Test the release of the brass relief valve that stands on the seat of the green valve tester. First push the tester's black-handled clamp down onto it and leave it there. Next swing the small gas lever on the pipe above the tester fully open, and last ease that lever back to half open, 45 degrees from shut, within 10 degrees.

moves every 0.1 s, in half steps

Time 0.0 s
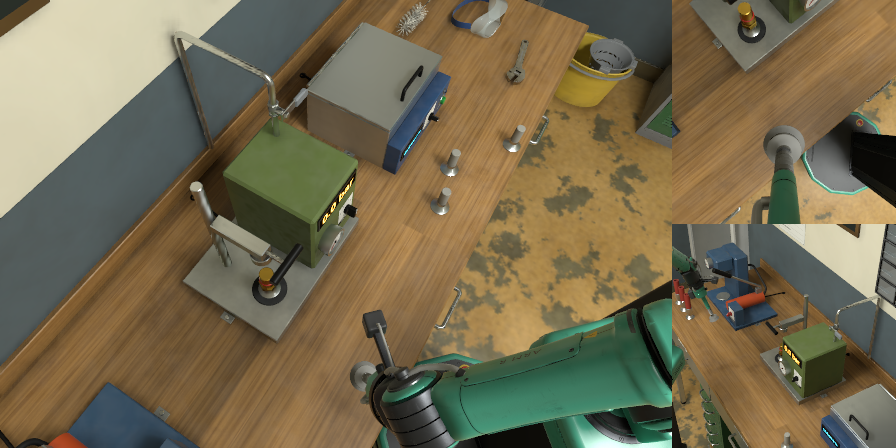C562 R515687284488595530592499540040e584571274

R500500502
R498500510500502502500
R492500523497504503500
R481500543495508505500
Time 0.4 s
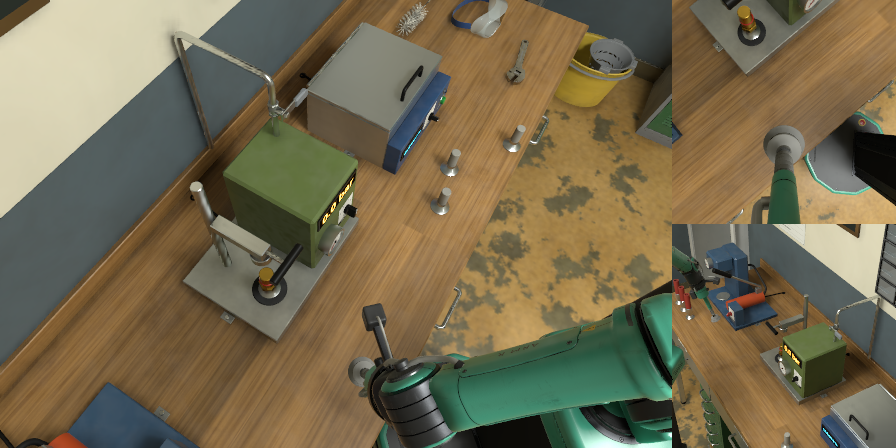C562 R514687287487595529592501538040e584571274

R470500561494512509500
R462500577491518510500
R457500588490520514500
R454500593490520514500
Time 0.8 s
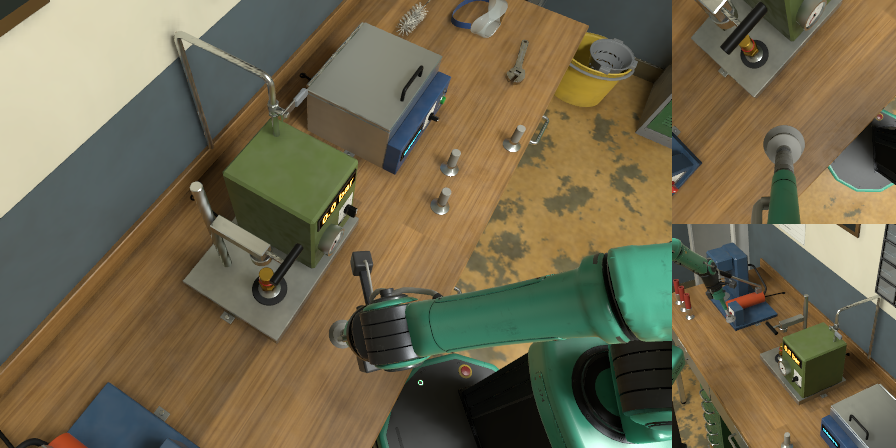C562 R506687303483595525596510526040e580572279

R454500593490520514500
R454502591490520514500
R456506586492520515500
R455510581492518515500
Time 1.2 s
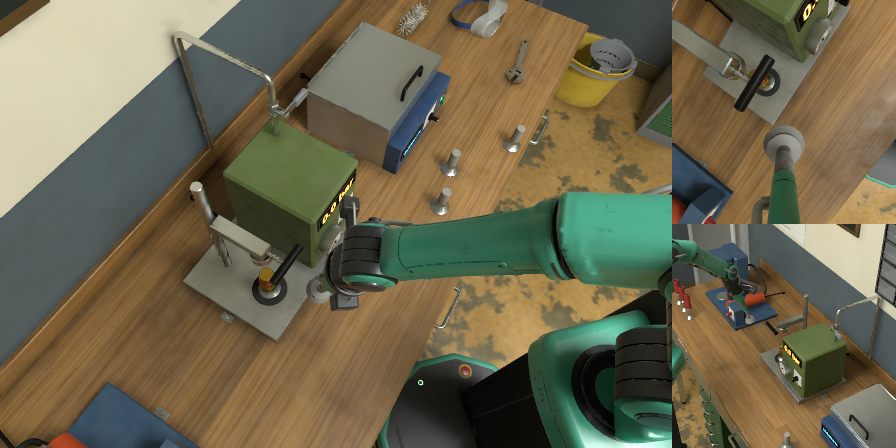C562 R496688322478595520597521511040e574575287

R454514575493518513500
R457520565493516513500
R459526556493516511500
R467526539496512509500
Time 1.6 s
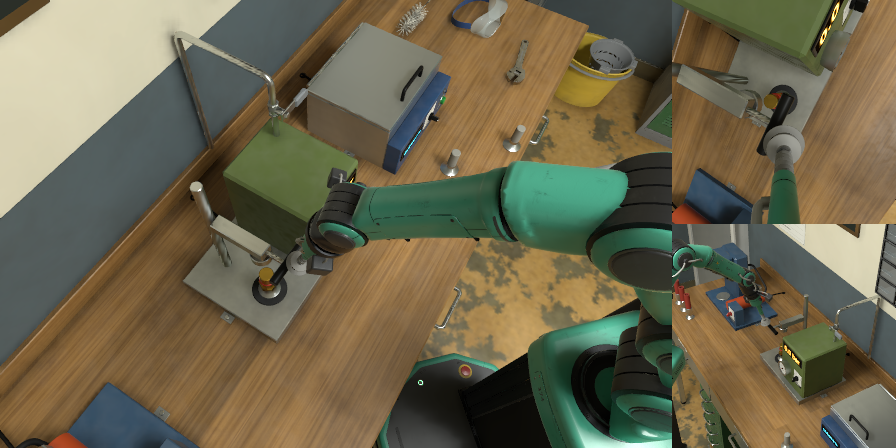C562 R487692335473595518596528498040e566581295

R478520521498508508500
R489512510
hold
R500500500
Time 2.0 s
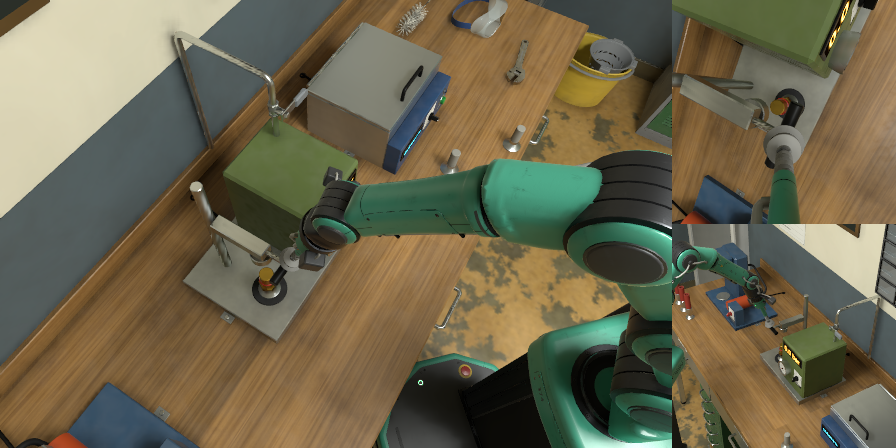C562 R485695337471594518595530496040e563583297

hold
hold
R500506502
R495518503
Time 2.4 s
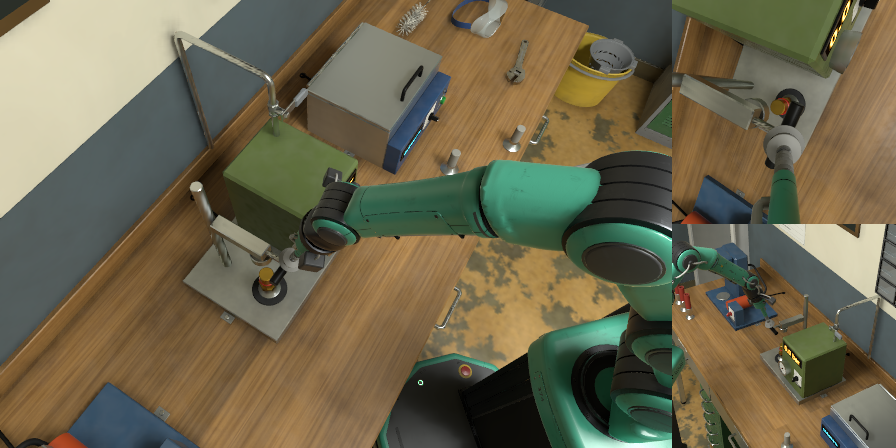C562 R484696337471594518595531496040e563584297

R490530506
R488536507
R488544505
R493552504
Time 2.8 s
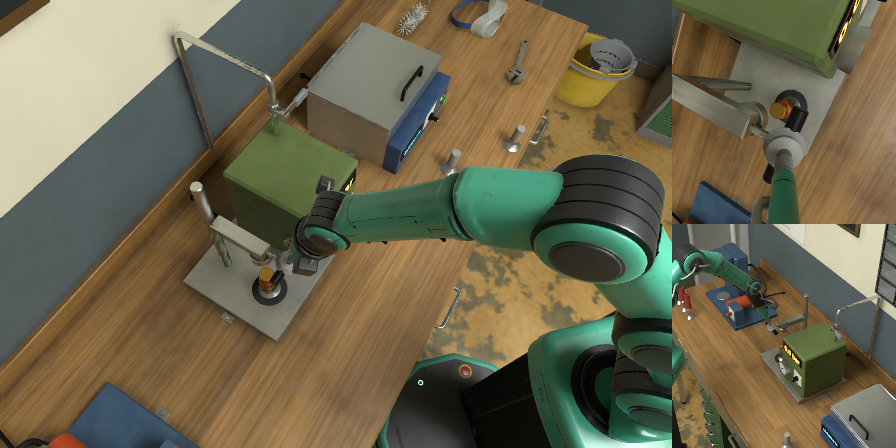C562 R482704338471594518595530496040e558588299

R498562501
R500566500
R500568500
R502568500
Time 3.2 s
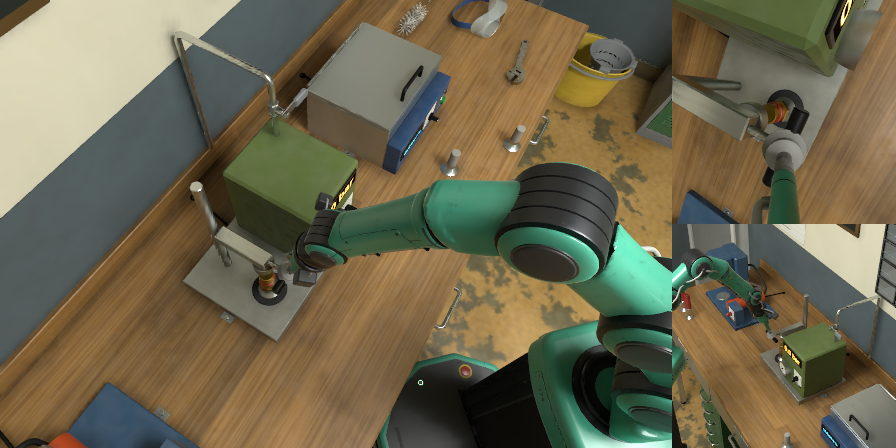C562 R482717338471594518595531496040e552595302

R502560500
R502550500
R502538500
R502530499
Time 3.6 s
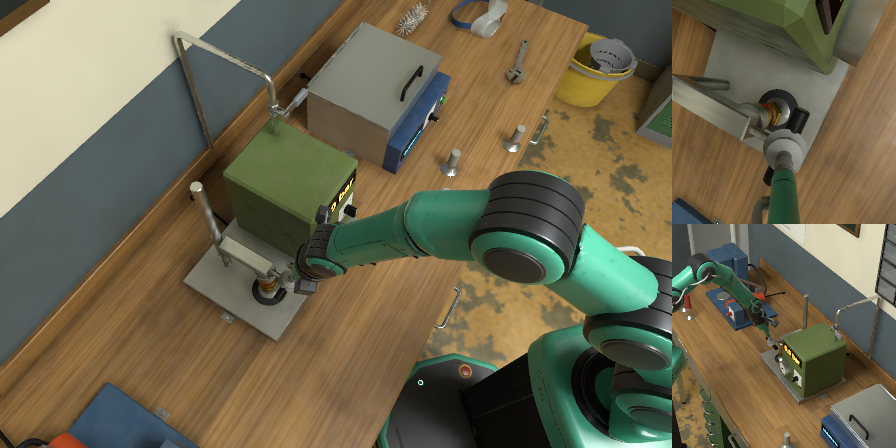C562 R481726338470594518595531496040e548601304

R502518499
R502512499
hold
hold
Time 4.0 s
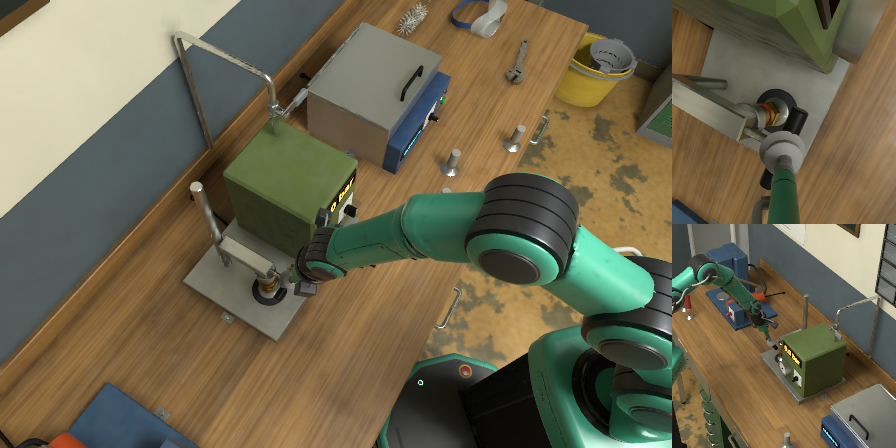C562 R482728338470594518595531496040e548602304

R502500500
R504488499
R509470496
R514446493
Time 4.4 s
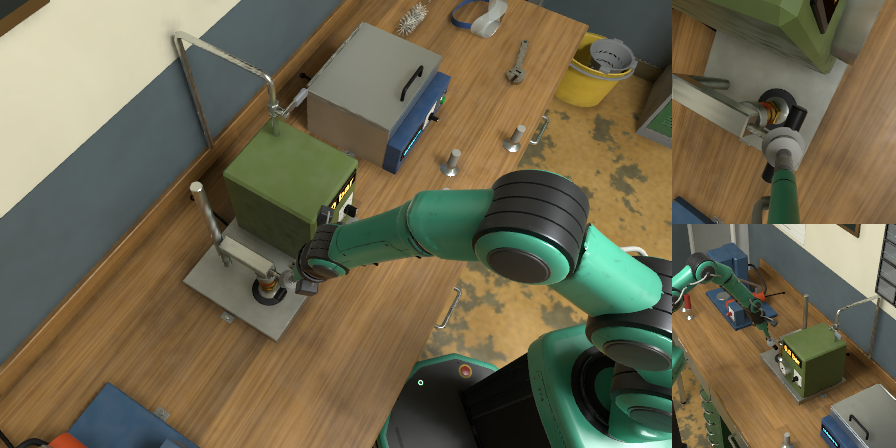C562 R483724337471594518595531496040e549600304

R520424493
R525406498498504501500
R530400505497508503500
R534398519496514507500
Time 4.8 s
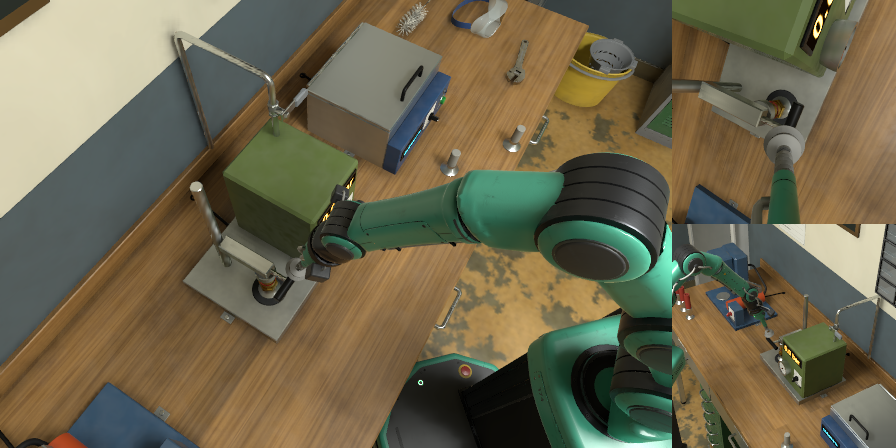C562 R488705338469593518594533492040e559588300

R537400534495520511500
R537406549495524511500
R536416561495522511500
R534434579495522511500
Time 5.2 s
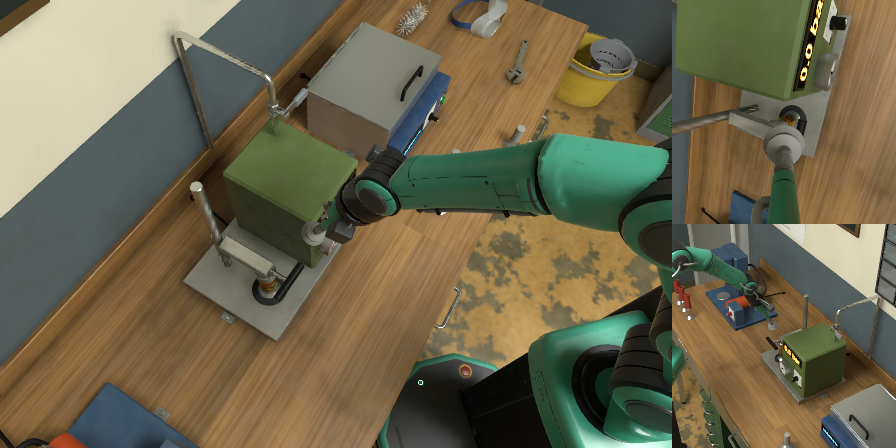C562 R495686348464591520588541476040e573578298

R532450595495524513500
R529470606495524513500
R524484609497522512500
R523494611497522512500
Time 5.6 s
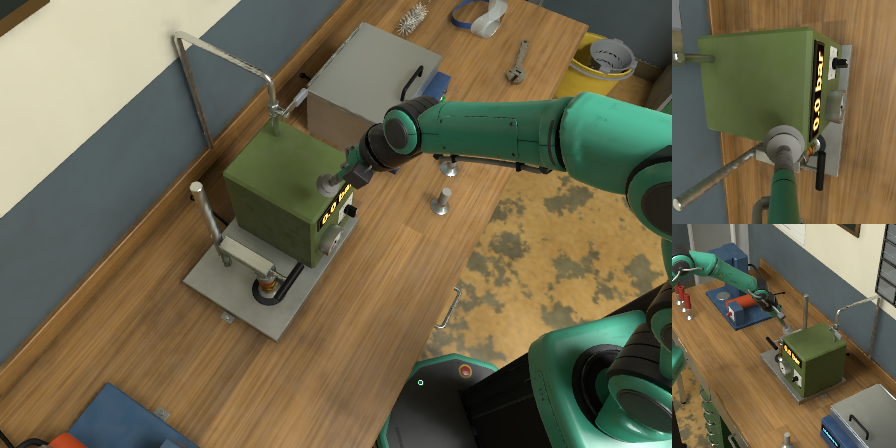C562 R501680370459588524579547461040e577579304

R521496613497524512500
R519500610497524514500
R516502609497522514500
R507508603497522512500
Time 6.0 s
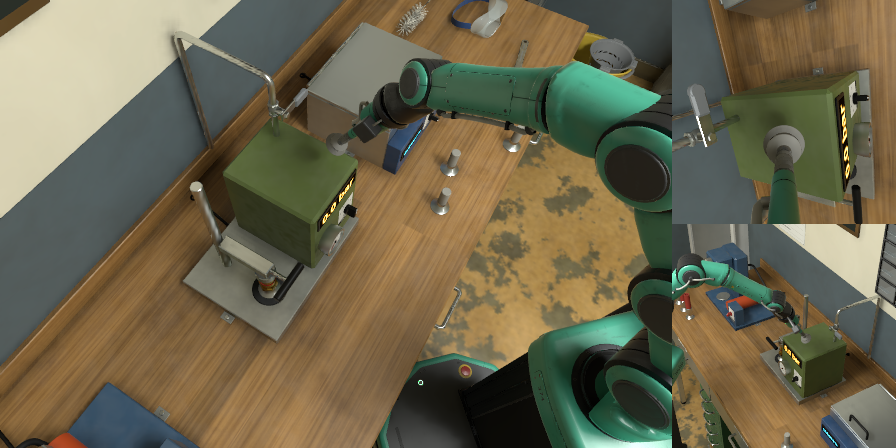C562 R505680393455585527567552447040e577584315

R494514596497520512500
R483522582499518510500
R478526571499518510500
R477522550500514508500
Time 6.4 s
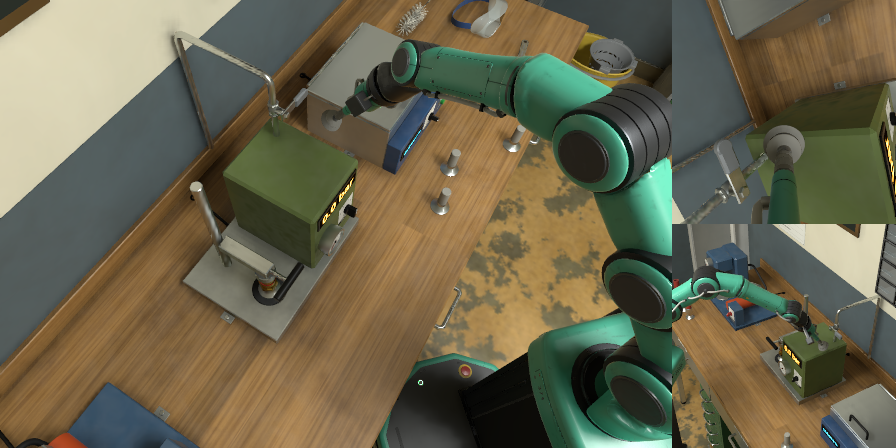C562 R502685410453583531556555438040e573594327

R482514530500508506500
R491504512501504502500
hold
R501498496
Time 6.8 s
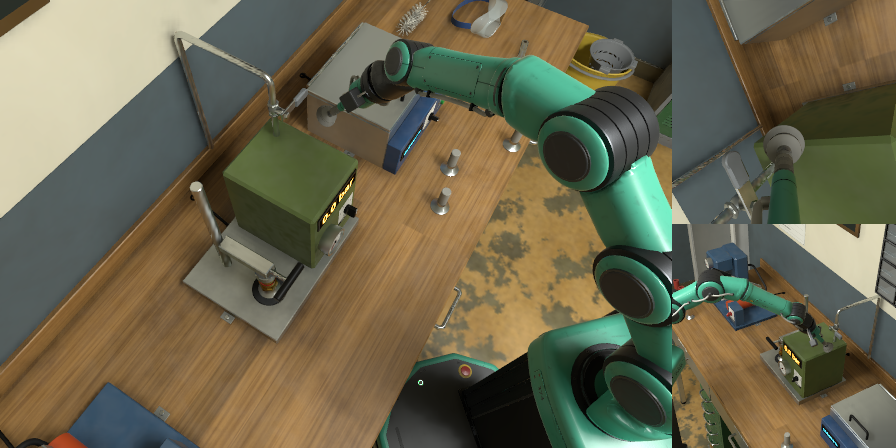C562 R500687413453582532554556437040e571598329

hold
R498500500
R488504505
R474506512
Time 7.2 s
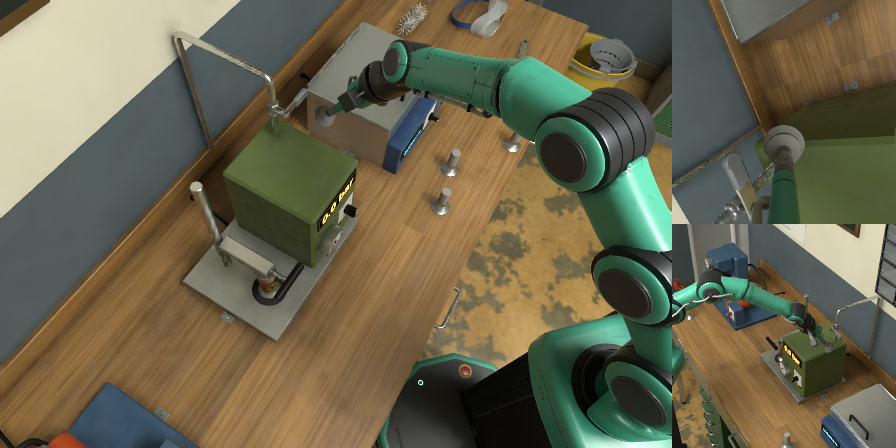C562 R498687414453582533553556437040e571599330

R465508518
R462506519
R465502518
R469494517
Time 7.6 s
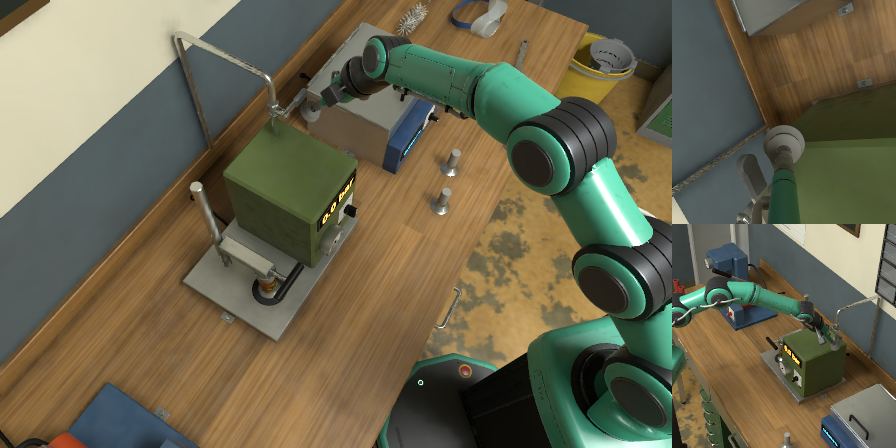C562 R491689418453582532554556437040e566607333

R483484510
R495476503
R502466500
R504462501
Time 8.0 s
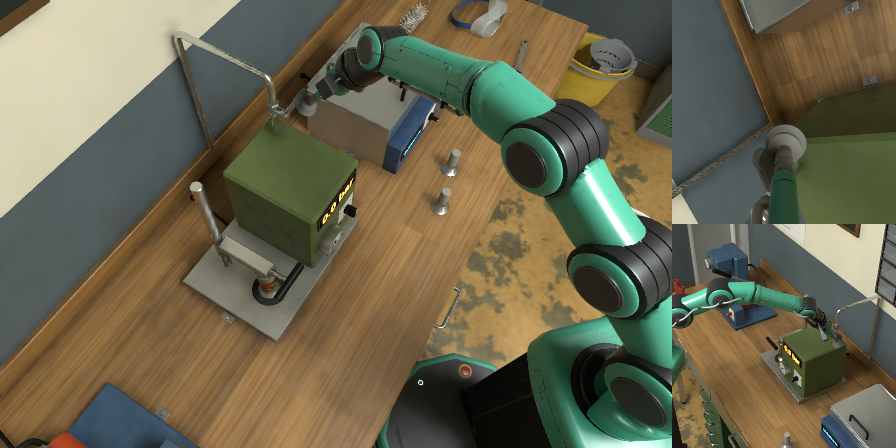C562 R489685419453583532554555436040e565608334

R503450505
R501442504
R500442502
R496442499
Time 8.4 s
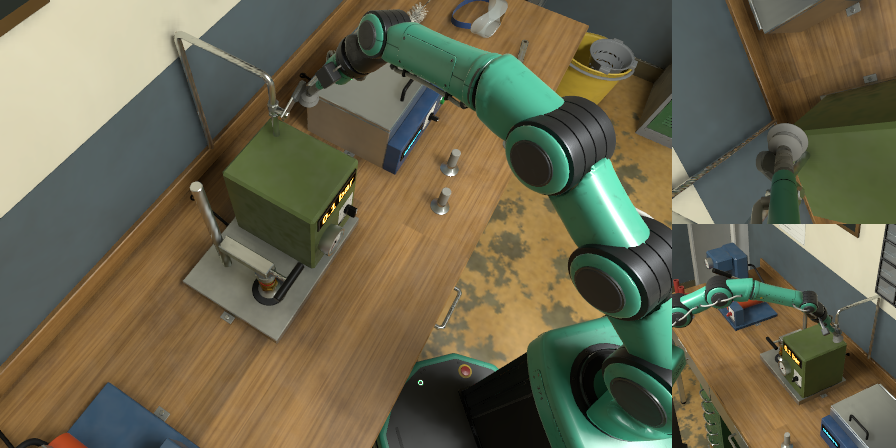C562 R489678419454583532554555436040e566606333

R493444494
R490444491
R487446486
R480450482
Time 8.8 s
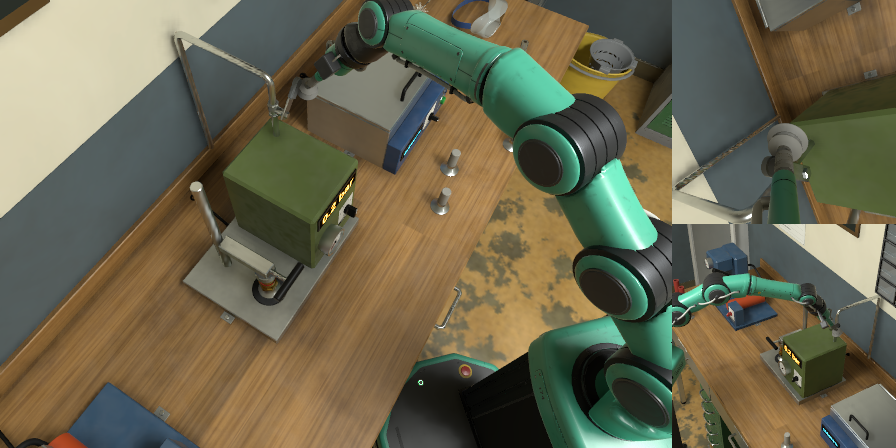C562 R489671417454583532554555436040e566603331

R475454475
R472458470
R472464470
R471470470
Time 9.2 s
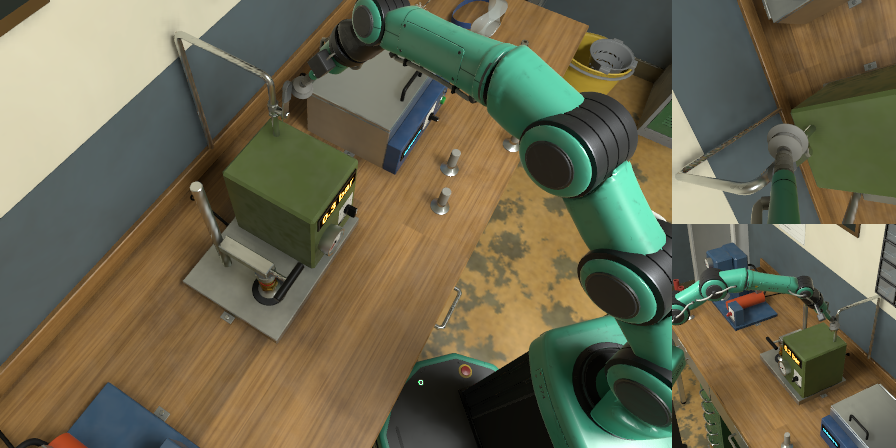C562 R486666412453582533554556437040e566600328

R472480472
R479490478
R481492485
hold
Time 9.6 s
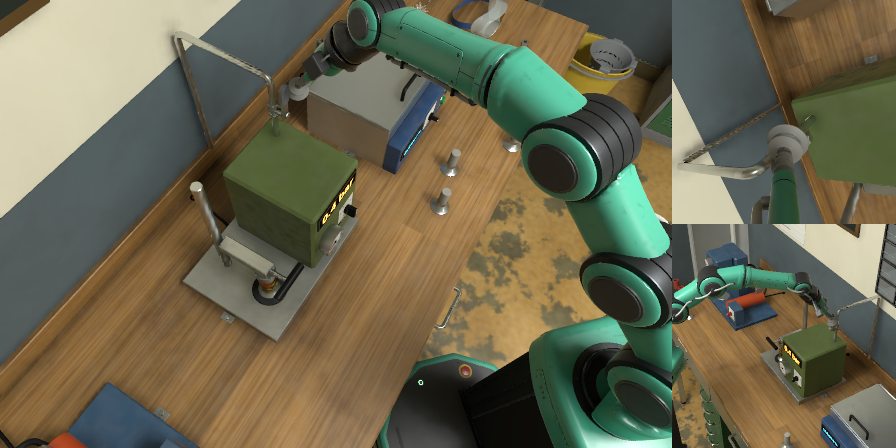C562 R484665410453582532554555437040e565598326

hold
hold
hold
R497494505
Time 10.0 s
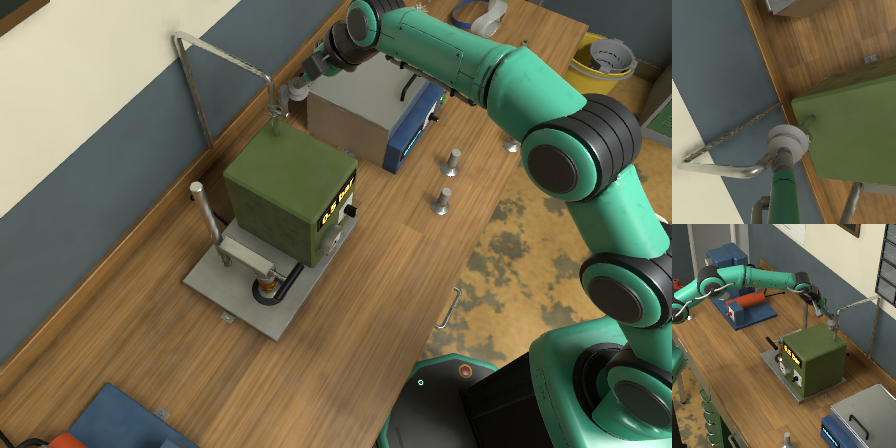C562 R484665410453582532554555436040e565598326

R506496518
R517496531
R524500535
R530494528499500504500
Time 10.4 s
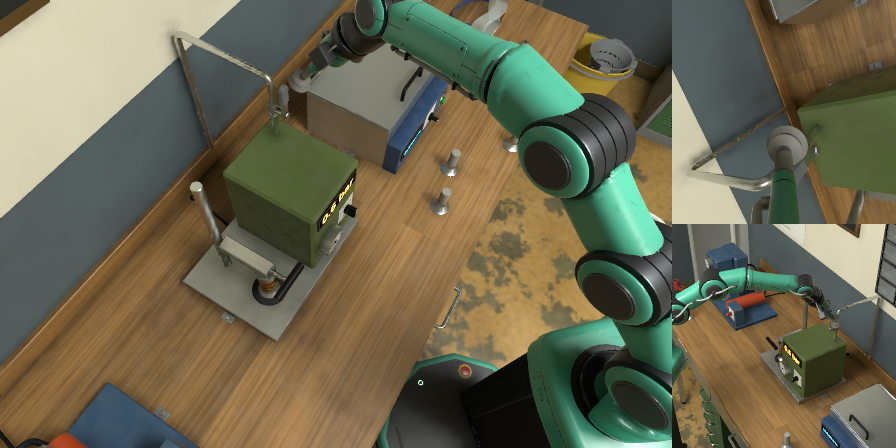C562 R487664415453582533553556437040e566600329

R533488506496498509500
R535468476494496517500
R528460447490494524500
R508466428489492528500
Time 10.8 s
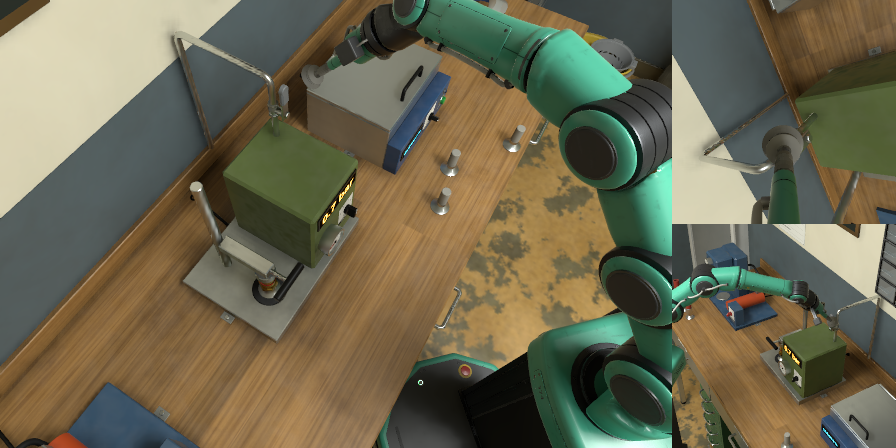C562 R493658410441576527547560435040e574592326

R485482422486492530500
R462492420486492530500
R451500424486492531500
R445510447488492530500
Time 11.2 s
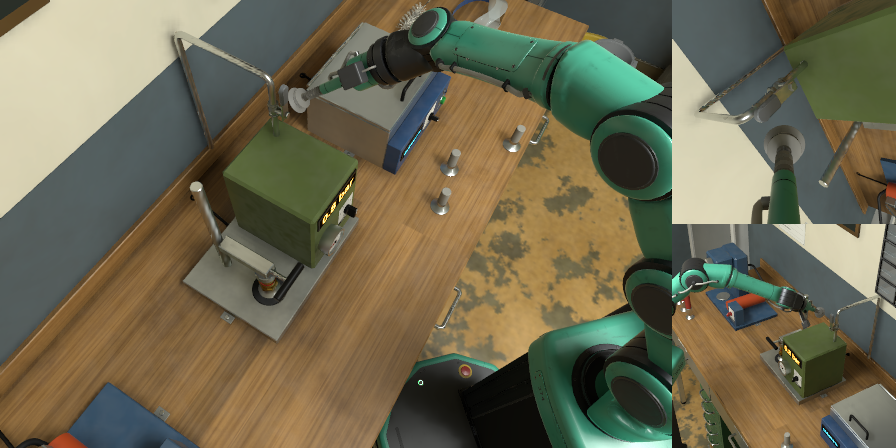C562 R486657394424563517537563432040e578587320

R447520474489494528500
R451526500490494524500
R458528518493494521500
R476522529494496515500
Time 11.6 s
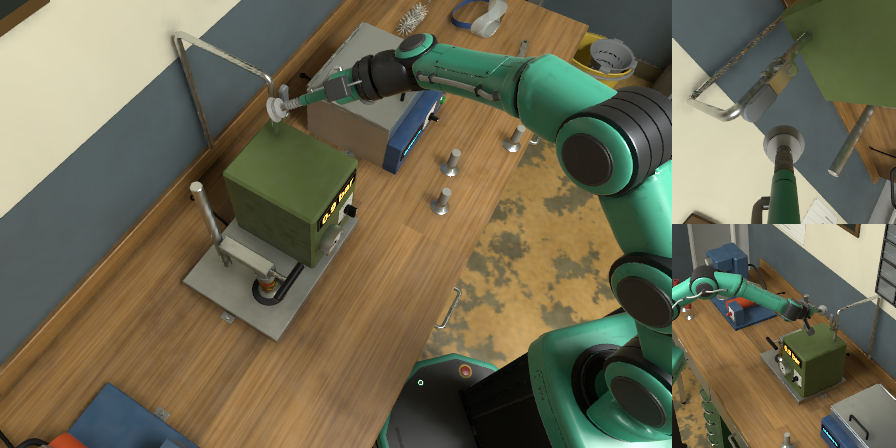C562 R477662394415552511531564430040e574594326

R492512531498498510500
R507500529499500506500
R514496524
R518492525
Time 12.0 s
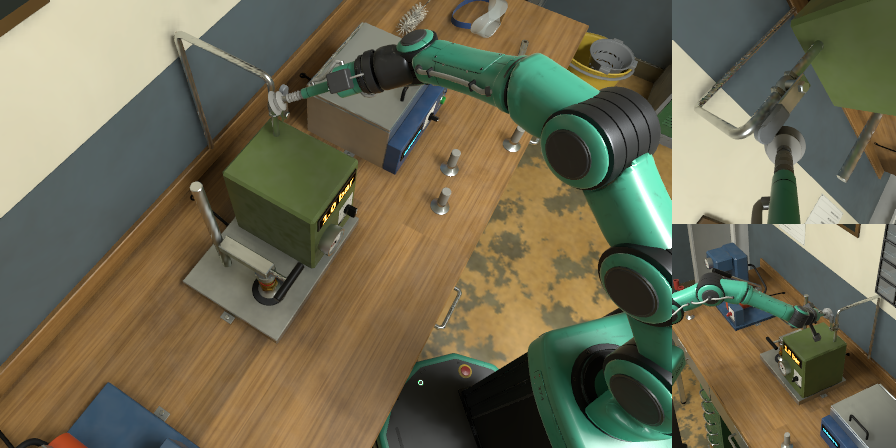C562 R477664401413549508529564429040e573600331

R519492530
R521496532
R523496539
R525498541
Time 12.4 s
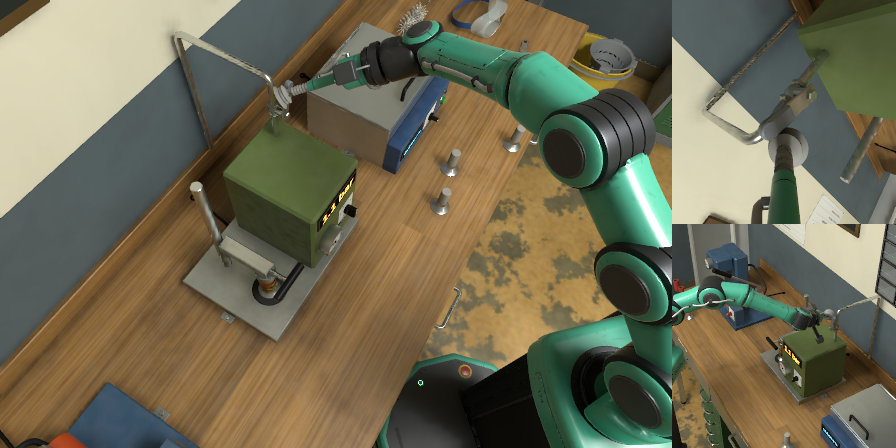C562 R479663405413549508529564429040e574602334

R523500539
R520500534
R517500529
R516502525
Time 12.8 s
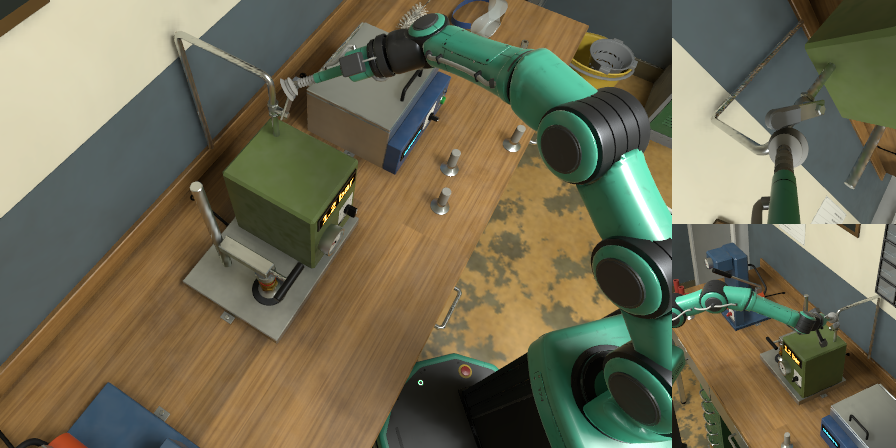C562 R482663409413548508529564429040e575605336

R515504520
R513504516
hold
hold
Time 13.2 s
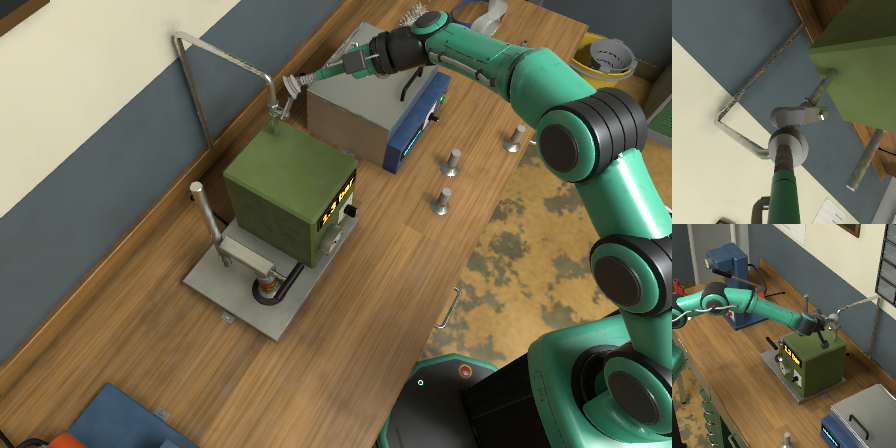C562 R483663411413548508529564429040e576606337

hold
R500494498
R495486488
R487480478
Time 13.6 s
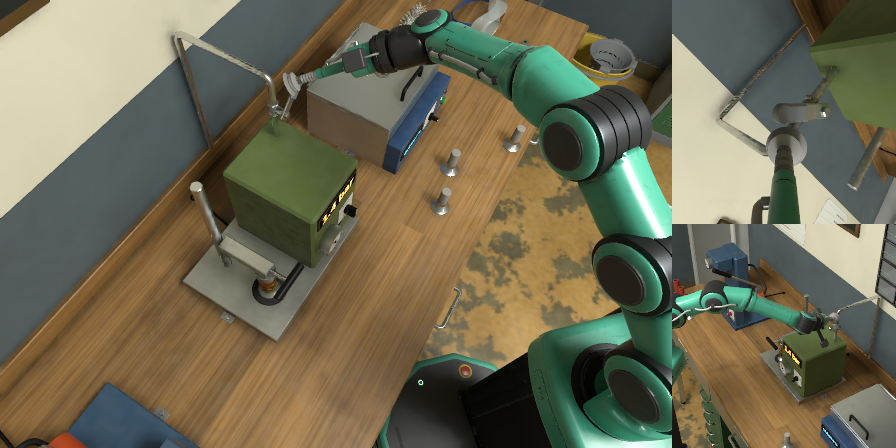C562 R482662410413548509528564429040e576604336

R487478472
R497476470501502496500
R513478466502504490500
R540480463503506480500
